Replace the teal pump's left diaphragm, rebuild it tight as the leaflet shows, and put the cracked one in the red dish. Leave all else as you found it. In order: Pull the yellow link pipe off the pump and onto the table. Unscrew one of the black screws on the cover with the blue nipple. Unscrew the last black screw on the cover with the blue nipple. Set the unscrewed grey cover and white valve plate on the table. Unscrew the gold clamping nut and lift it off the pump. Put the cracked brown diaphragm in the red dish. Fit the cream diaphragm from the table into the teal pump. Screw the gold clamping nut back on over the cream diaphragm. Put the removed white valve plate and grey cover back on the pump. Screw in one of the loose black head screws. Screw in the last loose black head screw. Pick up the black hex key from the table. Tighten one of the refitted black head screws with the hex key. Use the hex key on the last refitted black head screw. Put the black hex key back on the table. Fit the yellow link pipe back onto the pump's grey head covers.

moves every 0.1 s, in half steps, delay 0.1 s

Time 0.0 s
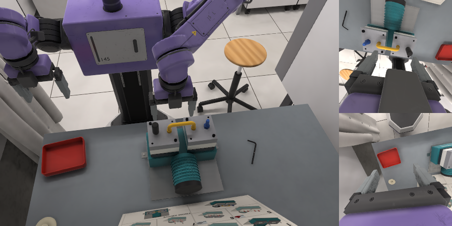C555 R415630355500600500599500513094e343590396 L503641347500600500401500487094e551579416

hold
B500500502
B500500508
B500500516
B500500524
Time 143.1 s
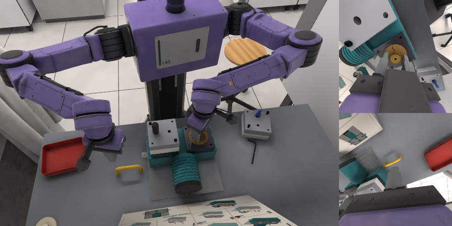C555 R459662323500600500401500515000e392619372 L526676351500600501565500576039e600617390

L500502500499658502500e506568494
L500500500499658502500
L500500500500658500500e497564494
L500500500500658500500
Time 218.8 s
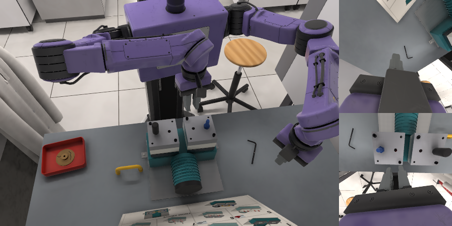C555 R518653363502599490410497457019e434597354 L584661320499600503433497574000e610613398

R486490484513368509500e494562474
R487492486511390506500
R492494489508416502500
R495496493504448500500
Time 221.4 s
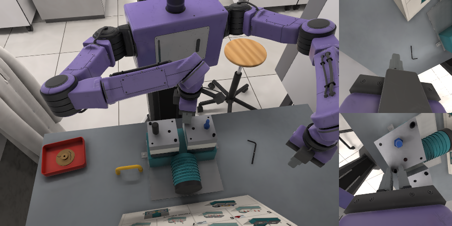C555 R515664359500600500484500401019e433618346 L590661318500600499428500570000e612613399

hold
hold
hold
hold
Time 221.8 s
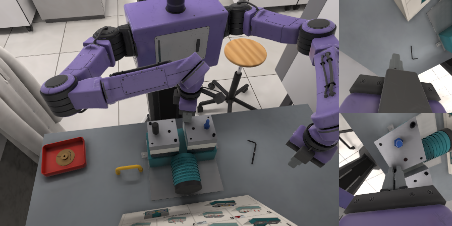C555 R515664359500600500484500401008e433618346 L590662318500600499428500570000e612613399

hold
R500502500500508500500
R500502500500550500500
R500502500500598500500
R500502500500636500500e494448515
R500502500502652501500
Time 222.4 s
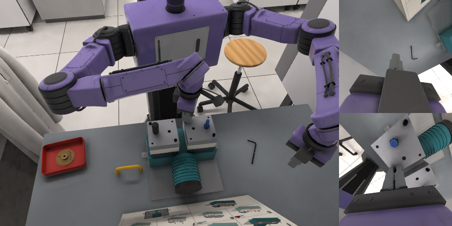C555 R515664359500600500463500407008e432615347 L590661318500600499428500570000e612613399

R499502502503658499500
R499502502501658498500e498440524
R499502502500658500500
R499502502502658501500e504442527
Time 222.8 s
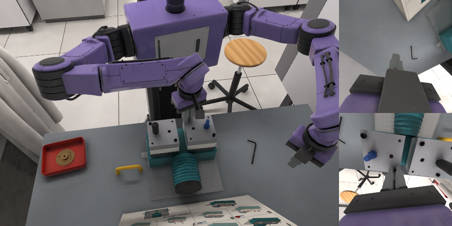C555 R515664359501600500405501468008e432605351 L590661318500600499428500570000e612613399

R499502502502660501500
R501502503502660501500e510440532
R502502501500660500500
R502502501500660500500e515438540
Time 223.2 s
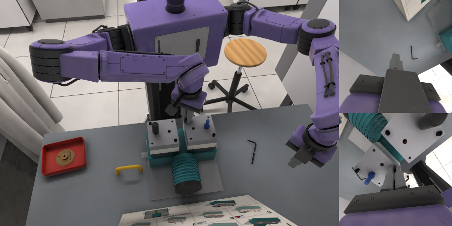C555 R515664359500600500416501554008e432595356 L590661318500600500428500570000e612613399

R502502501500660500500
R502502501501660498500
R502502501501658498500e524436553
R502502501501658498500
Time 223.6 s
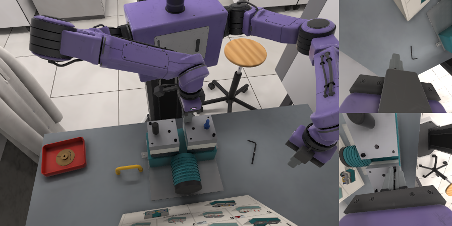C555 R515664359500600500490500600008e435584363 L590661318500600499428500570000e612613399

R502502501500658500500e534442559
R502502501500660500500
R502502501500660500500
R500502500501660498500e548448576
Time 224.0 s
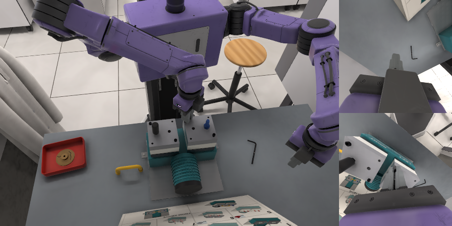C555 R515664359500600500571500570008e440574373 L590661318500600500428500570000e612613399

R501502498501658498500e544458567
R501502498501658498500e532474547
R501502498500658500500e522486527
R501502498500652500500e510494512
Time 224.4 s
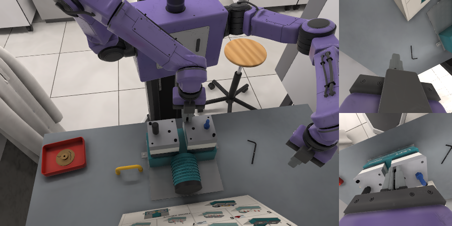C555 R515664359500600500599500488008e447567384 L590661318500600499428500570000e612613399

R500502500500610500500e504498502
R500502500500562500511
hold
hold
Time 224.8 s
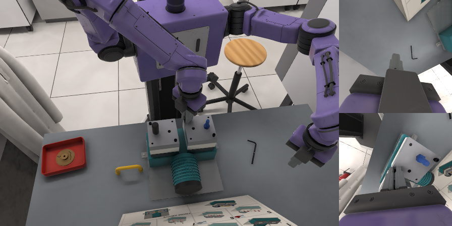C555 R515664359500600500569500428018e448566385 L590661318500600499428500570000e612613399

R500500500
hold
hold
R500500500500448500500
R500500500500400500500e465530447
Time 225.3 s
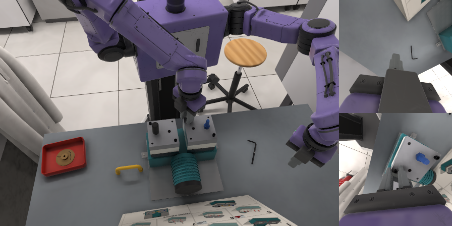C555 R515664359500600500567500426019e448566385 L590661318500600499428500570000e612613399

R500500500500360500500
R498500499500346500500e450554423
R499500497500342500500
R500500500500342500500e459564428
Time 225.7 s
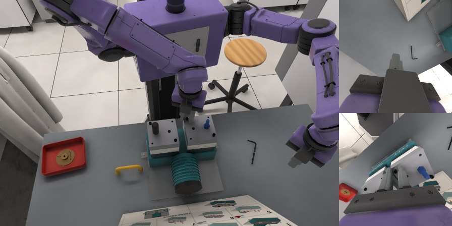C555 R515664359500600500598500481019e442571376 L590661318500600499428500570000e612613399

R501500498498342499500
R500500500498342499500e469568438
R500500500500342500500
R500500500499342502500e478566448
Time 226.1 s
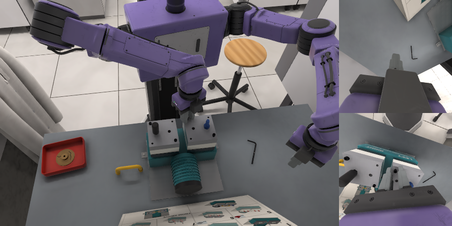C555 R515664359501600500576500565019e436582365 L590661318500600499428500570000e612613399

R501500498500342500500
R500500500500342500500e485568456
R500500500500342500500
R498500499498342499500e492566464
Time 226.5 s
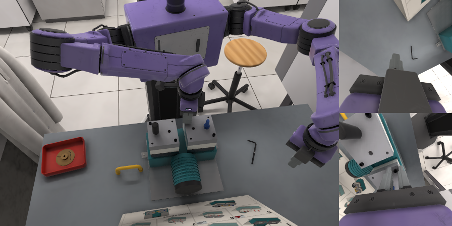C555 R515664359500600500497500600019e433592357 L590661318500600499428500570000e612613399

R500500500498342499500
R500500500498340499500e495564470
R500500500497340501500
R500500500499340502500e503566474
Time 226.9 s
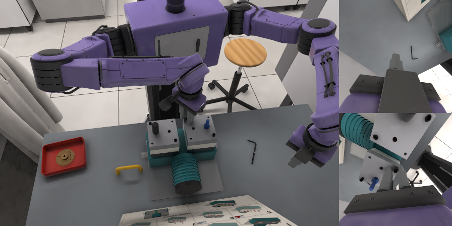C555 R515664359501600500420500560019e432602351 L590661318500600499428500570000e612613399

R500502500499342502500
R500502500500342500500
R500500500500342500500e505564482
R500500500500342500500
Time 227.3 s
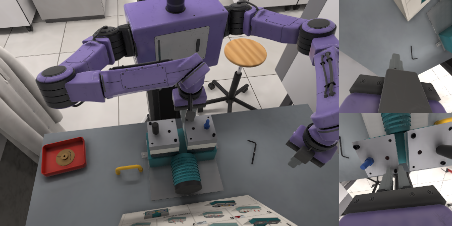C555 R515664359500600500403500475019e432612348 L590661318500600499428500570000e612613399

R500500500500342500500e510568485
R500500500500350500500
R500500500500390500500
R500502500500438500481
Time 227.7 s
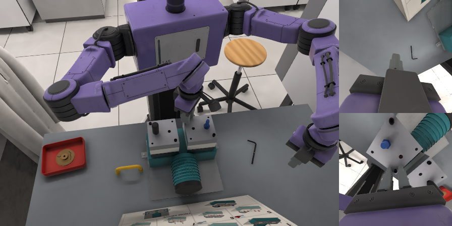C555 R515664359500600500458500409019e434623345 L590661318500600499428500570000e612613399

hold
R500500500
hold
hold
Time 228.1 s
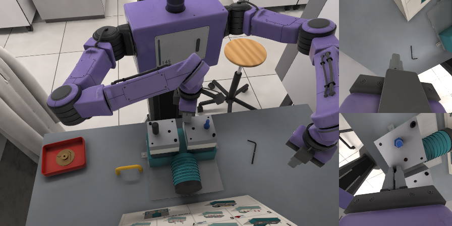C555 R515664359500600500484500401008e434626345 L590661318500600499428500570000e612613399

hold
R500500500500550500500e496484503
R500500500500600500500
R500500500500640500500e490446510
R500500500500654500500
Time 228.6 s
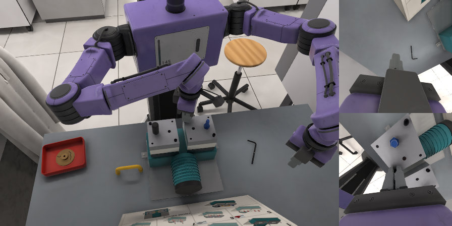C555 R515664359500600500464500407008e434623345 L590661318500600499428500570000e612613399

R500500500500658500500e492442514
R500500500500658500500
R500500500500658500500
R500500500500658500500e498438521
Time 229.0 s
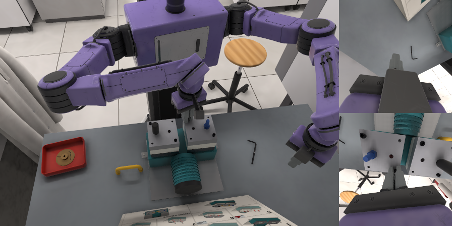C555 R515664359500600500405500468008e432614347 L590661318500600499428500570000e612613399

R500500500500658500500
R500500500500660500500e501442523
R500500500500660500500
R500500500500660500500
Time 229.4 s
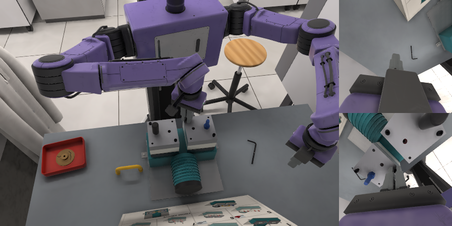C555 R515664359500600500416501554008e432603351 L590661318500600500428500570000e612613399

R502500501501658498500e507438533
R502500501501658498500
R502500501501658498500e511442538
R502500501503660499500
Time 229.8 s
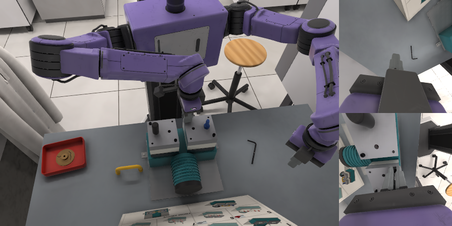C555 R515664359500600499490501599008e433593357 L590661318500600500428500570000e612613399

R502500501502660501500e520438547
R500500500502660501500
R500500500500658500500e527438555
R500500500500658500500
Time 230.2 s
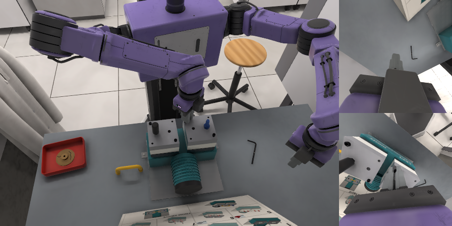C555 R515664359500600500571500570008e436582364 L590661318500600500428500570000e612613399

R500502500500658500500e536440565
R500502500500660500500
R500502500500660500500e546448575
R500502500500650500500
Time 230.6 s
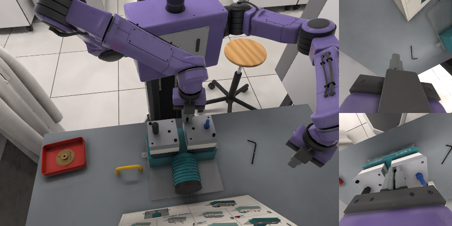C555 R515664359500600500599500488008e442572375 L590661318500600500428500570000e612613399

R500502500500608500500
R500500500500560500511
hold
hold
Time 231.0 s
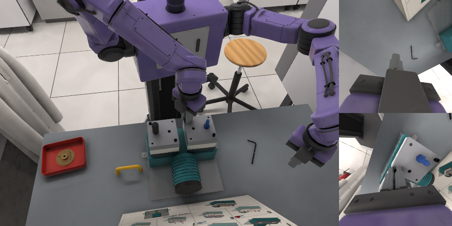C555 R515664359501600500570500428019e448566385 L590661318500600499428500570000e612613399

R500500500
hold
hold
R500500500499450502500e482514470
R500500500499400502500
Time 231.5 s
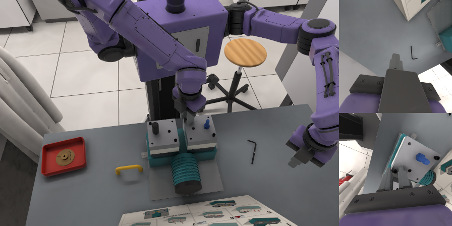C555 R515665359501600500568500426019e448566385 L590661318500600499428500570000e612613399

R500500500500362500500e453546427
R498500499500348500500
R498500499498344499500e454560425
R500500500498342499500
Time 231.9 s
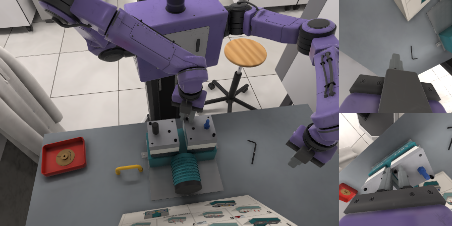C555 R515665359500600500598500481019e442572376 L590662318500600499428500570000e612613399

R500500500500342500500e463566433
R501500498500340500500
R501500498500340500500e476568444
R501500498500342500500
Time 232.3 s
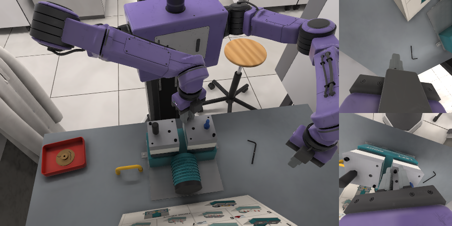C555 R515665359500600500576500565019e436582365 L590661318500600499428500570000e612613399

R500500500498342499500e482566454
R500500500498342499500
R500500500498342499500e489568460
R498500499499342502500
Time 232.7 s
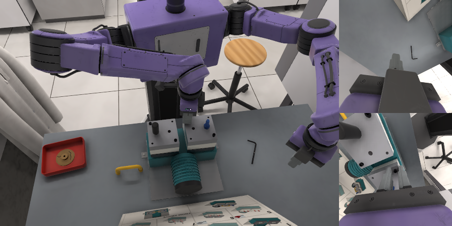C555 R515664359501600500497500600019e433592357 L590661318500600499428500570000e612613399

R500500500499342502500e496566466
R500500500499340502500
R500500500500340500500e499566472
R500502500500342500500
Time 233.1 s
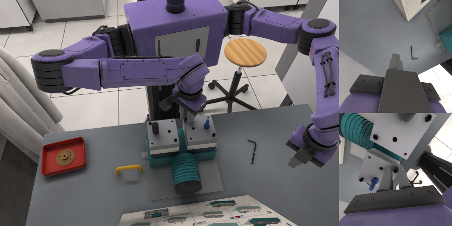C555 R515664359500600500420500560019e432603351 L590661318500600499428500570000e612613399

R500502500498342499500e501566478
R500500500498342499500
R500500500498340499500e505566482
R500500500500342500500
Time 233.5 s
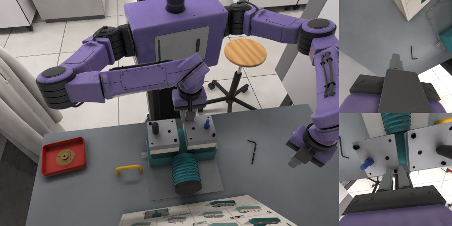C555 R515665359500600500403500475019e432613348 L590661318500600499428500570000e612613399

R500502500500342500500e509564487
R500500500500350500500e513564489
R500500500500390500500
R500500500500438500481
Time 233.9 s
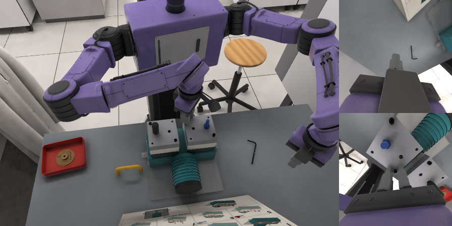C555 R515665359500600500458500409019e434623345 L590662318500600499428500570000e612613399

hold
hold
hold
hold
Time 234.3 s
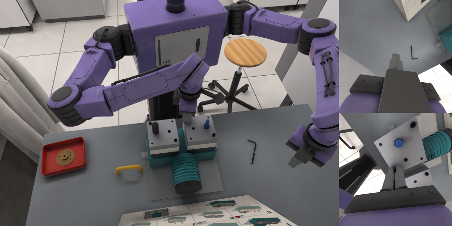C555 R515664359500600500485500401008e434627345 L590661318500600499428500570000e612613399

hold
R500502500500550500500
R500502500500600500500e492458507
R500502500500640500500
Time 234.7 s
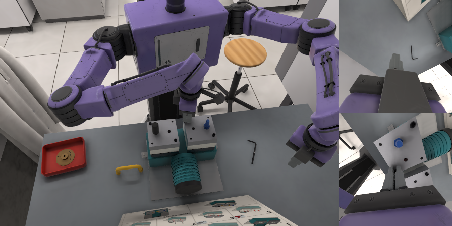C555 R515664359500600500480500402008e434626345 L590661318500600499428500570000e612613399

R500502500500654500500e489440512
R499502502500660500500
R499502502502660501500e492440516
R499502502502660501500
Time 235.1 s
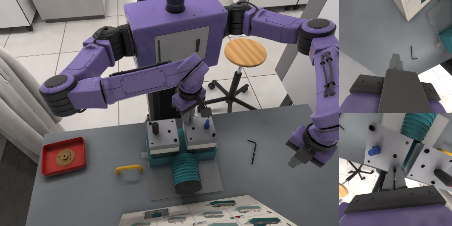C555 R515664359501600500415500448008e432616347 L590661318500600499428500570000e612613399

R499502502502658501500e499440520
R499502502502658501500
R501502503500660500500e501442523
R502502501500660500500
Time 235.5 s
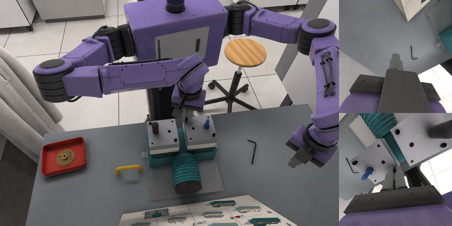C555 R515664359500600500406500534008e432606350 L590661318500600499428500570000e612613399

R502502501501660498500
R502502501501658498500e507438533
R502502501501658498500
R502502501503660499500e511440538
